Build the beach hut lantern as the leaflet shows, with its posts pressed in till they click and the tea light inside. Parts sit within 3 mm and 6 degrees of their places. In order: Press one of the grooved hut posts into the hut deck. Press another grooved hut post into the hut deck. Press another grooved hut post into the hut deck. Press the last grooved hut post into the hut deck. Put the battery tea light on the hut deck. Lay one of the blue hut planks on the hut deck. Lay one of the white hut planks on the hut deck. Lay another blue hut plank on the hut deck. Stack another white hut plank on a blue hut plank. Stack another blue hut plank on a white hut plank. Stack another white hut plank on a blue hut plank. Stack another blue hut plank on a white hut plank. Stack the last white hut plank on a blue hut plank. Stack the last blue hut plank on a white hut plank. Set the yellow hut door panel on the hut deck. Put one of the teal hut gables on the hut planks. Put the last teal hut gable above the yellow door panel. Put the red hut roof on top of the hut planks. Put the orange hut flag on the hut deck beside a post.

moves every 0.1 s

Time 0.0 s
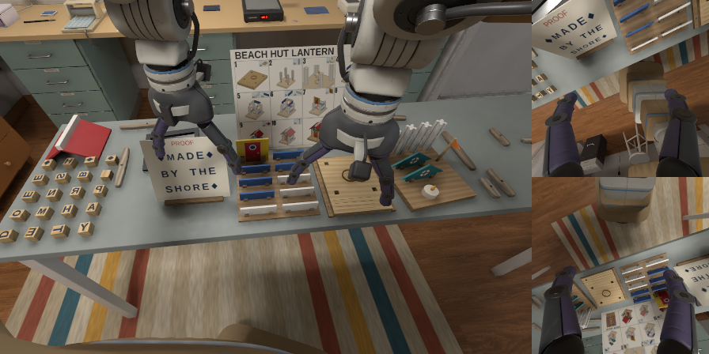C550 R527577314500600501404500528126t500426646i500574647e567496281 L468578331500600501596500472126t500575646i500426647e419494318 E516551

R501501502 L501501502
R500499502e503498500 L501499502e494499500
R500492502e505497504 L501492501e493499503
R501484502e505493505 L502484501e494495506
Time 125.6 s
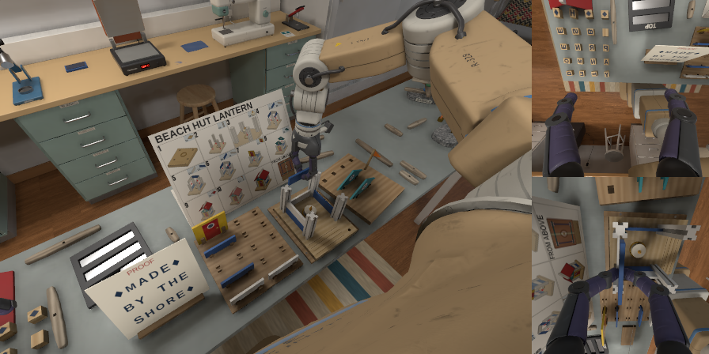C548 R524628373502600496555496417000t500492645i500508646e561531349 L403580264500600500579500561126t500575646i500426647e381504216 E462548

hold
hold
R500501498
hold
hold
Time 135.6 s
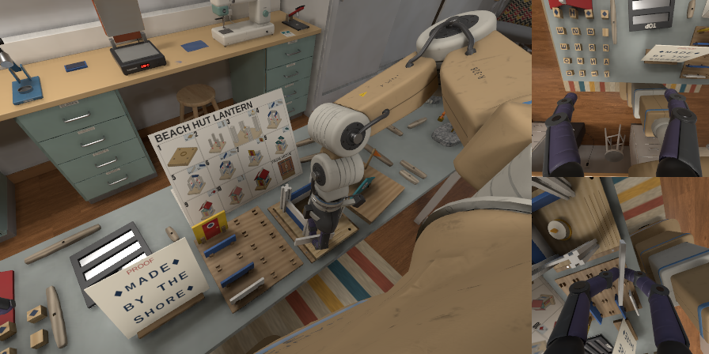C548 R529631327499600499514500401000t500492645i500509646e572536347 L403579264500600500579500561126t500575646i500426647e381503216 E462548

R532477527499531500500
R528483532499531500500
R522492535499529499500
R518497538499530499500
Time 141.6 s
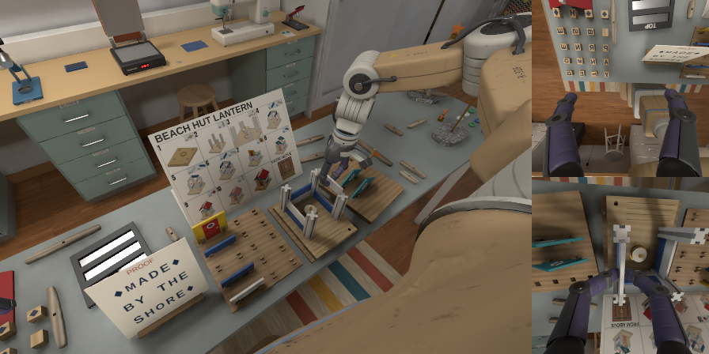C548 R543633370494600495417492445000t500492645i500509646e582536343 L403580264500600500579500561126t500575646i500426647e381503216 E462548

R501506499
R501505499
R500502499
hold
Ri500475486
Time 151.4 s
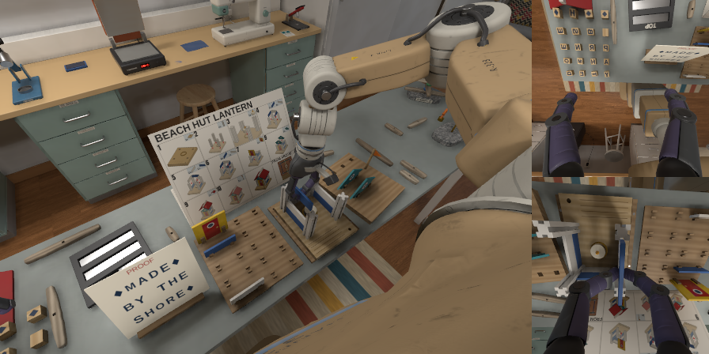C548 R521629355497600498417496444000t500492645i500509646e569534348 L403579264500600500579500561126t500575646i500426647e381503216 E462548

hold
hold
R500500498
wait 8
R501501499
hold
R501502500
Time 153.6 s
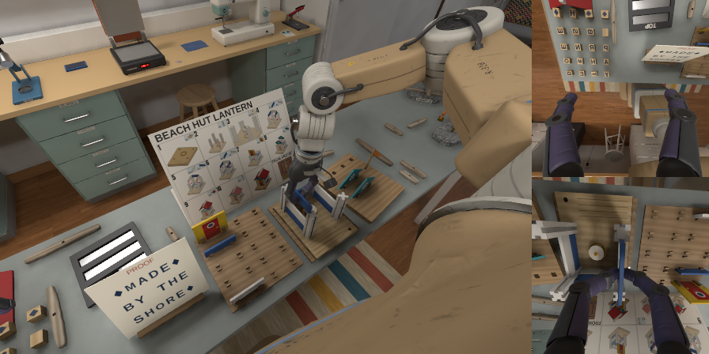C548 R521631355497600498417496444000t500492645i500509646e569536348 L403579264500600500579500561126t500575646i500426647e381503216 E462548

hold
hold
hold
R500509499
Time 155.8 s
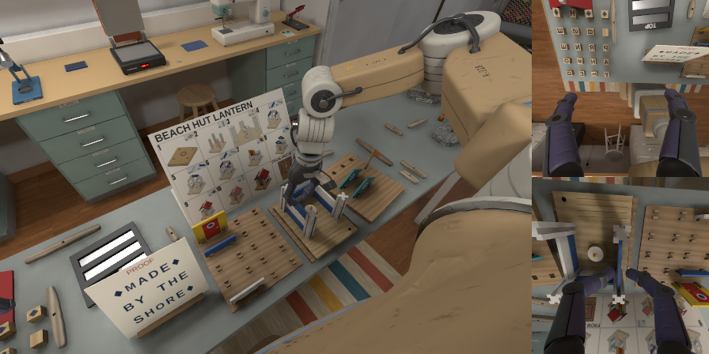C548 R520631354497600498418496443015t500484646i500515646e569536348 L403579263500600500579500561126t500575646i500426647e381503216 E462548

R487481478500485500500
R482500473500476500500
R481510471500473500500
R481512470501472500500
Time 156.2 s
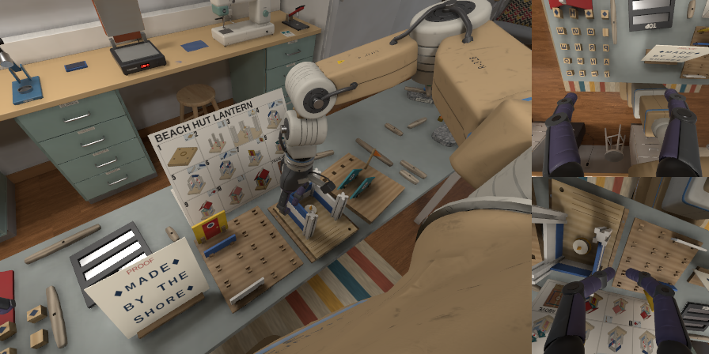C548 R514627345497600497435496424015t500484646i500515646e562534349 L403580264500600500579500561126t500575646i500426647e381503216 E462548

R481513469501472500500
R481513470500473500500
R482513470500473500500
R482513470501472501500
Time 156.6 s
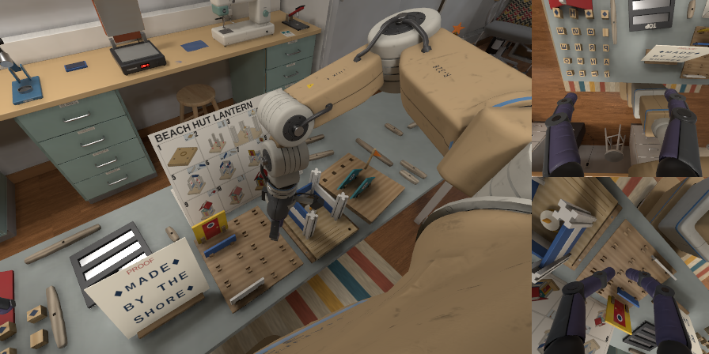C548 R505633331499600498477497403015t500484646i500515646e548538350 L403580264500600500579500561126t500575646i500426647e381503216 E462548

R481513470501472501500e464507495
R481513471501473500500e462506493
R482513471501473500500e463506491
R482514470500472500500
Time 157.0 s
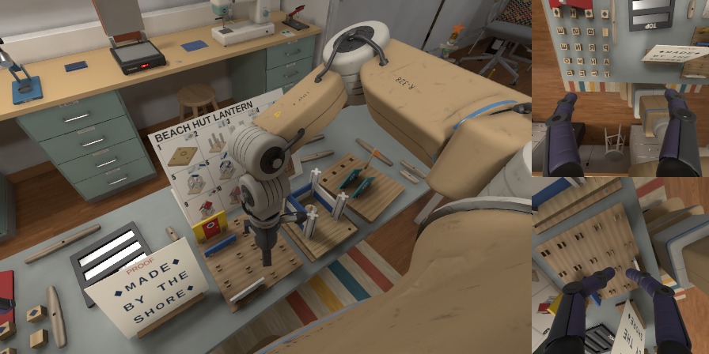C548 R497638320499600499514499401015t500484646i500515646e532541347 L403579263500600500579500561126t500575646i500426647e381503216 E462548

R482514470501473500500
R482516471501475500500
R486520477501482500500
R490523484500490500500
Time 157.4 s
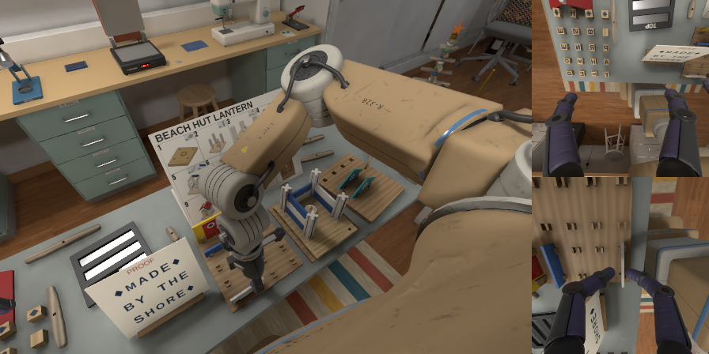C548 R489646306501600500552500415015t500484646i500515646e517547340 L403580264500600500579500561126t500575646i500426647e381503216 E462548

R496515492
R500505497500499501500
hold
hold
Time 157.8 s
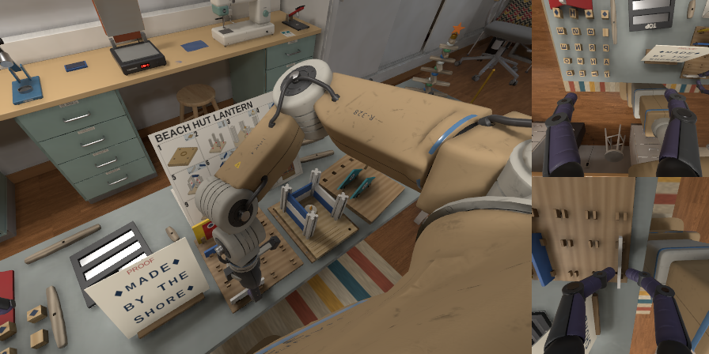C548 R487649304500600500556500417015t500484646i500515646e516550338 L403580264500600500579500561126t500575646i500426647e381503216 E462548

hold
hold
R501501500
R501501501
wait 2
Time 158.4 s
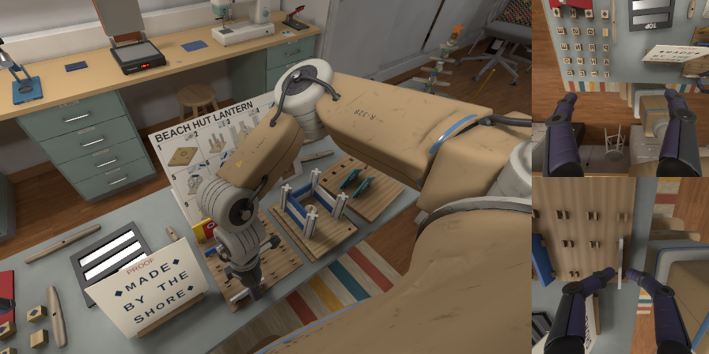C548 R487649305500600500555500417015t500484646i500515646e516550339 L403580264500600500579500561126t500575646i500426647e381503216 E462548

hold
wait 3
R501510499
R501519498501501500500t500504500i500496500
R501523498
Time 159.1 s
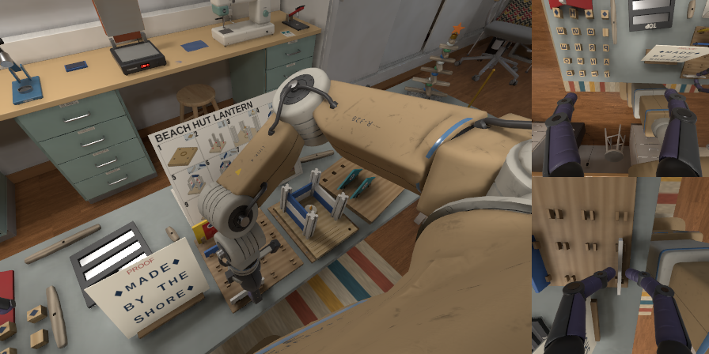C548 R487655304500600500555500416012t500486646i500514646e516553338 L403580264500600500579500561126t500575646i500426647e381503216 E462548

R501521499t500504500i500496500
R501512500t500504500i500495500
Rt500504500
R501501499t500504500i500495500
R501501499t500502499i500496498
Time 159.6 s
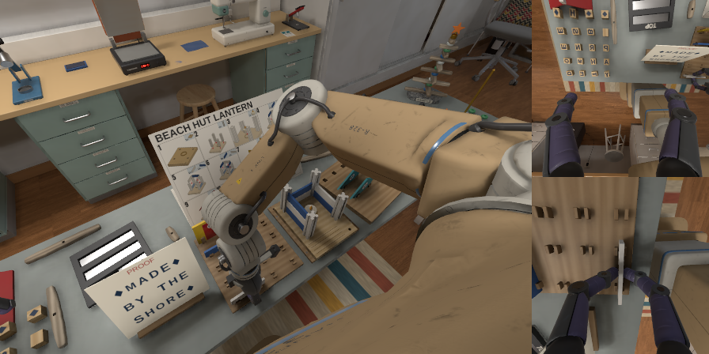C548 R487659305500600500555500416004t500490646i500510647e516557336 L403580264500600500579500561126t500575646i500426647e381503216 E462548

Rt500509496i500487494
Rt500515492i500478488
R501493500t500517491i500477487
R501477501i500476487
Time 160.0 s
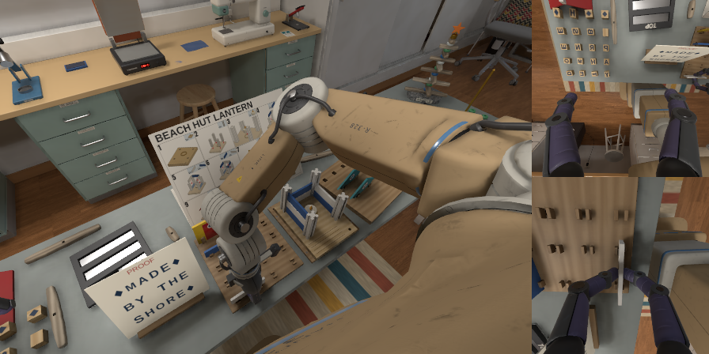C548 R488657305500600500555500416000t500491645i500508646e516556337 L403580264500600500579500561126t500575646i500426647e381503216 E462548

R505467509
R513466522e519466518
R519469533499500499500
R522476538
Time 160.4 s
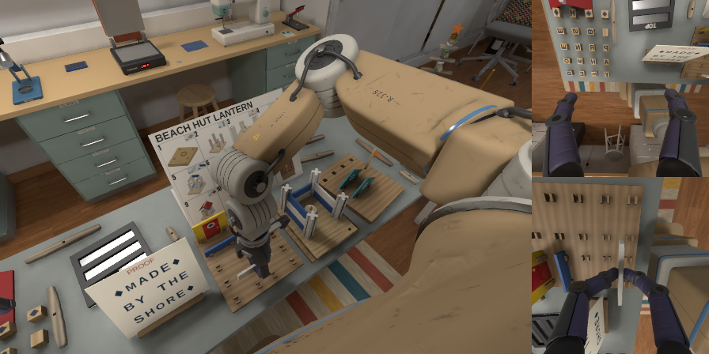C548 R493642315500600500555500416000t500491645i500508646e524544344 L403580264500600500579500561126t500575646i500426647e381503216 E462548

R523479541
R524480543
R524480543499500499500
R523480542
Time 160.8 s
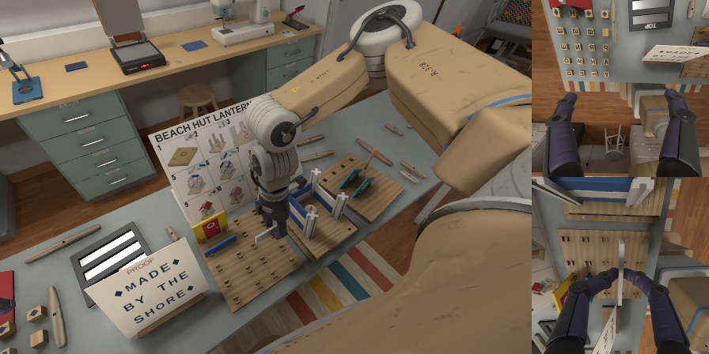C548 R503632334501600499555498416000t500491645i500508646e543535349 L403580263500600500579500561126t500575646i500426647e381503216 E462548

R524482542
R524485543500500499500e530485500
R525487545e523486498
R525490545500500499500
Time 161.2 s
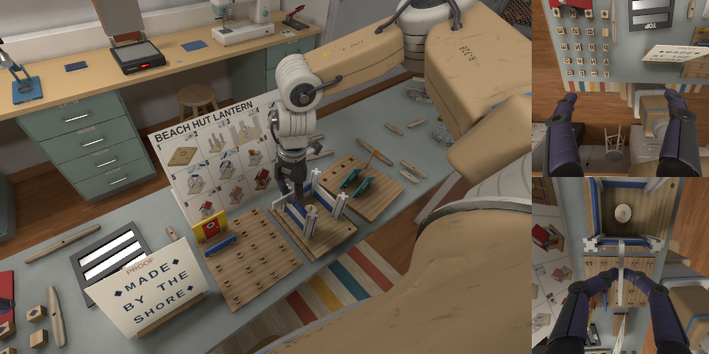C548 R514626354501600498555497416000t500491645i500508646e557528349 L403579263500600500579500561126t500575646i500426647e381503216 E462548

R525493545
R524497543500500499500
R521504537
R515513526
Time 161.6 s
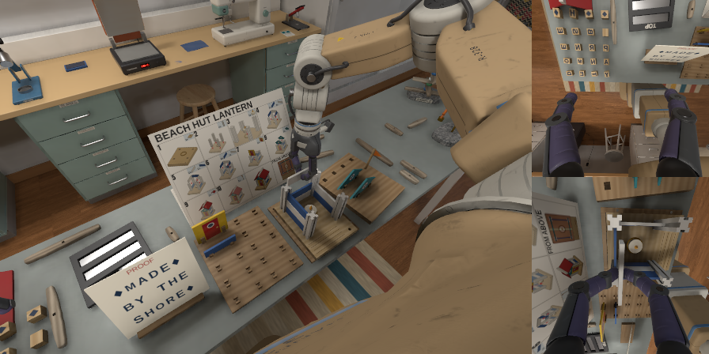C548 R523626371502600497555496416000t500491645i500508646e562528349 L403579263500600500579500561126t500575646i500426647e381503216 E462548

R508514514e495513501
R503507505
hold
hold
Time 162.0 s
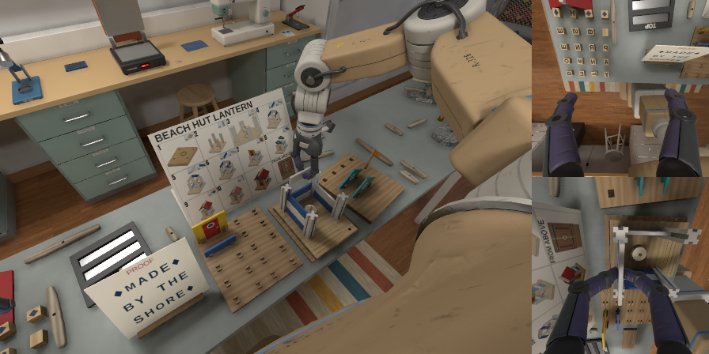C548 R525628374502600497555496416000t500491645i500508646e561532349 L403579263500600500579500561126t500575646i500426647e381503216 E462548

hold
hold
R500501498
R499501497
hold
